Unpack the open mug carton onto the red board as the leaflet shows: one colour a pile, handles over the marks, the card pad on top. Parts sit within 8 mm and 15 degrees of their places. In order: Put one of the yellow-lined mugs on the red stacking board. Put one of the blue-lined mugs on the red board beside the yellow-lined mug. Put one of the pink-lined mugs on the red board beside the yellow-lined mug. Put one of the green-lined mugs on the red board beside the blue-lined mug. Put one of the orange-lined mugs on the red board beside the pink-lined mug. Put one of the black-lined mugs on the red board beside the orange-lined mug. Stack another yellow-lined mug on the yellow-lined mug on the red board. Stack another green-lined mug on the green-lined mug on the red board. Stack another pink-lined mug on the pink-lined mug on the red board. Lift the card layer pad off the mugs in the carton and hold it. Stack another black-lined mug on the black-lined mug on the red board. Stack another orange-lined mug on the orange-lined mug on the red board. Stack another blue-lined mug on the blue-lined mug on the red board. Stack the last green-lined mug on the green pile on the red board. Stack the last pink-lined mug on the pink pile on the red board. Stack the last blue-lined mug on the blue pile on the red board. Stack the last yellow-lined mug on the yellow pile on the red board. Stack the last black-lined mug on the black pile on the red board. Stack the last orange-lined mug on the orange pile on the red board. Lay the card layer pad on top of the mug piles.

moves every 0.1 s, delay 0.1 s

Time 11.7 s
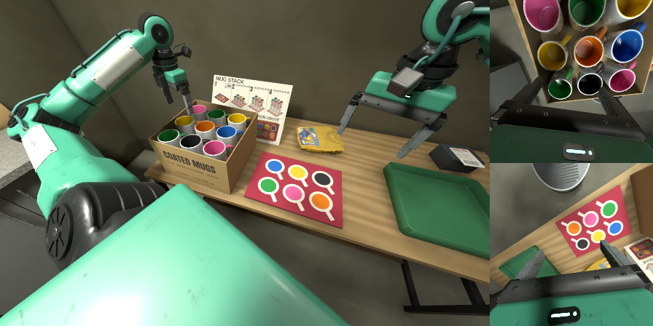C548 R570563317500600499423501564110e628521246 L444578384500600500577500436110e377563332 E539548

R500499498 L500499498
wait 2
R500500499e500499502 Le500496500
Re501497502 Le499493499
Re502495502 Le498491498
Re502495502 L500500498e498491497
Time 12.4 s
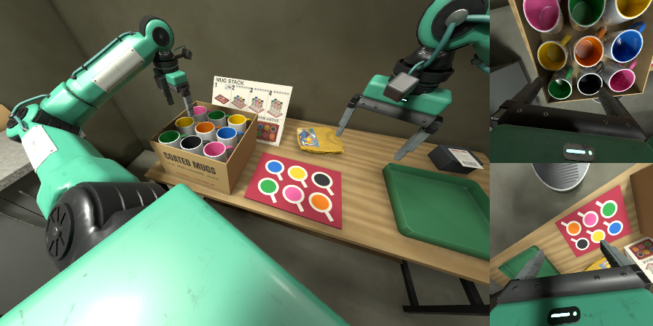C548 R570565317500600499423501564110e629522246 L444580384500600500577500436110e377564331 E539548

Re502494502 Le498490497
Re502494502 Le498489497
Re502492502 L500499499e498486496
Re503491502 Le497485496
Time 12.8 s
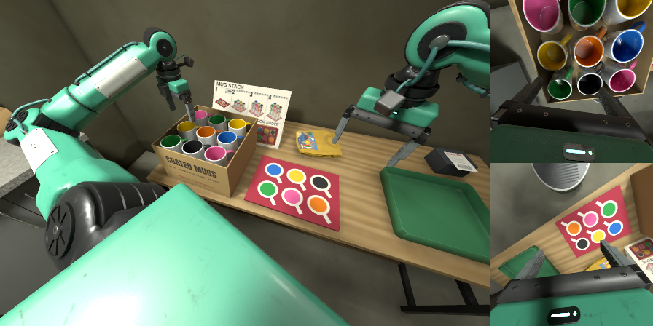C548 R570571317500600499423501564110e630525247 L444586384500600500577500436110e376566330 E539548

Re503491503 Le497484496
Re503491503 L500499498e497483496
R501500499e502490503 Le497482496
Re502490503 Le498482496
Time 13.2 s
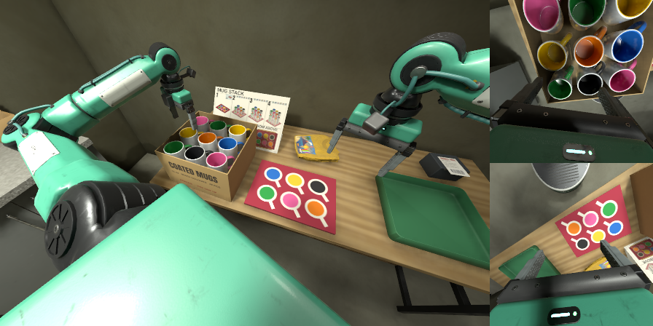C548 R570580317500600499423501564110e631529247 L444595384500600500577500436110e374569328 E539548

Re502490503 Le498481497
Re502490503 Le498480497
Re502490503 Le498480497
Re501489503 Le498479497
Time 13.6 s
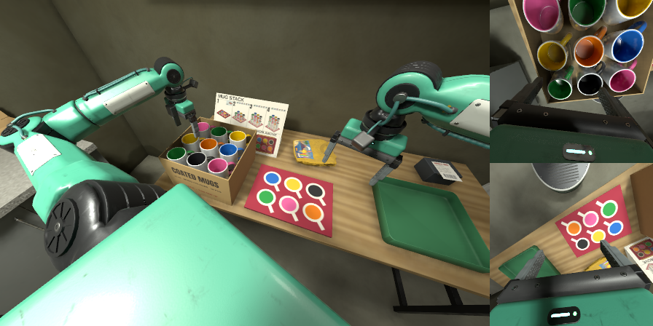C548 R570588317500600499423501564110e632533248 L444603384500600500577500436110e373569326 E539548

Re501490503 Le499479498
Re501491503 L500498498e499479498
Re501490503 Le499479499
R500499499e501491503 Le500479499
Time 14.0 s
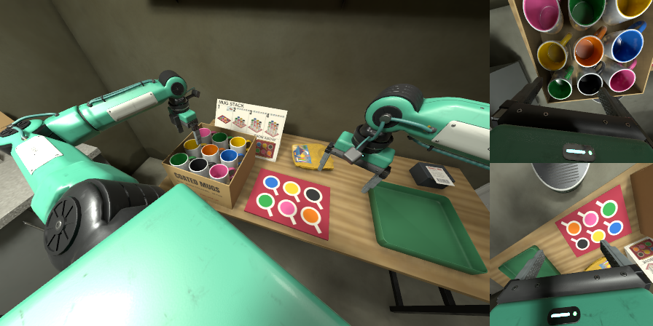C548 R570598317500600499423501564110e633538249 L444613383500600500577500436110e372571324 E539548

Re500490503 Le500478500
Re500491503 L500498499e500479500
R500499498e500493502 Le501483500
Re500494502 Le501485501
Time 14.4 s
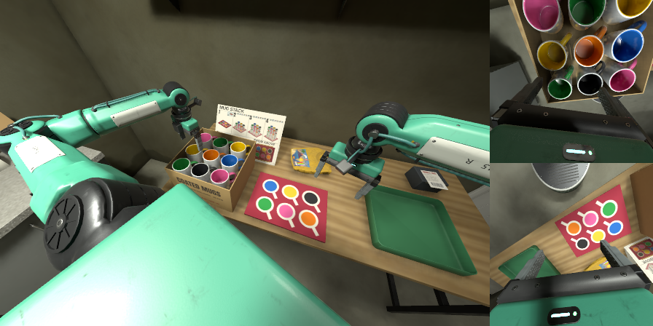C548 R570607317500600499423501564110e633543249 L444622384500600500577500436110e372571323 E539548

Le500488501
Re500497502 L500498498e501490502
R500498498 Le501493502
hold
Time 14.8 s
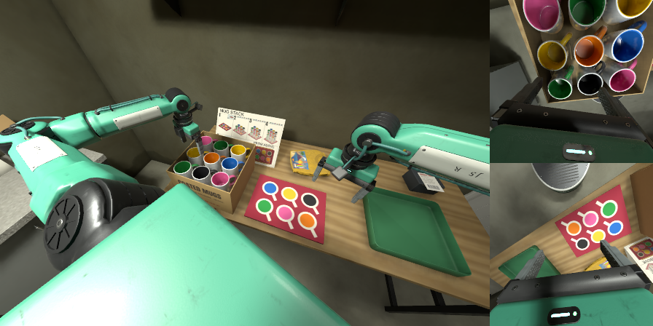C548 R570611317500600499423501564110e633545250 L444626384500600500577500436110e372571323 E539548

hold
hold
hold
hold
L500498498 B500504502
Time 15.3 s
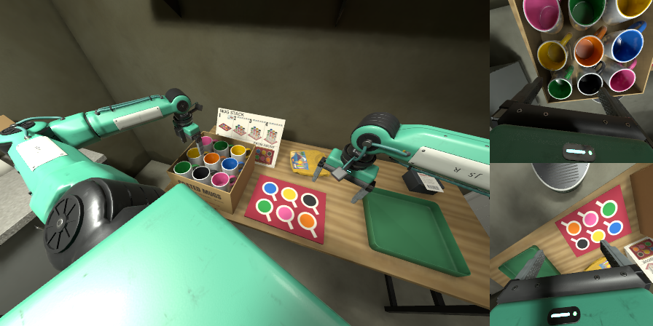C548 R570611317500600499423501564110e633545250 L444627384500600500577500436110e372570323 E539548

B500511505
B500520509
R497499501 B500529512
B500537516
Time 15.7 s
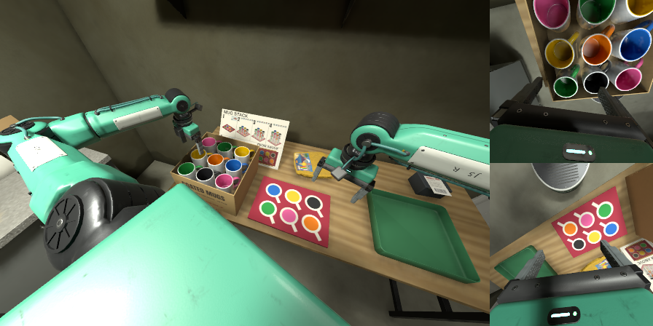C548 R570611317500600499423500564110e633545250 L443626384500600500577500436110e372570324 E539548

B500544519
B499550522
B499555524
B499559526
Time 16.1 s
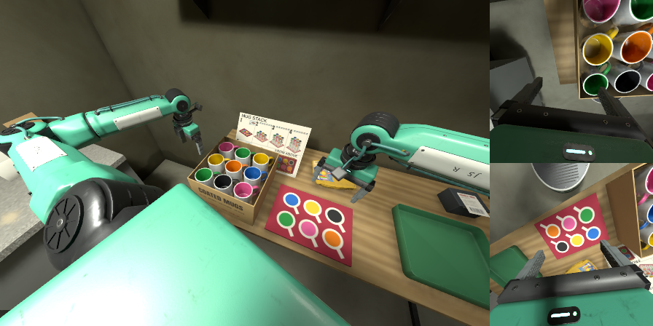C548 R570611317500600499423501564110e635545247 L443626384500600500577500436110e374570322 E539548

B499562528
B499564529
B499565529
B499564528
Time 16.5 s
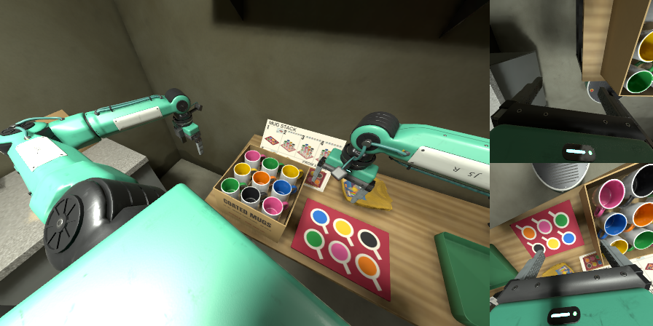C548 R570611317500600499423501564110e636545246 L443626384500600500577500436110e375570322 E539548

B499562527
B499558526
B499553524
B499548521
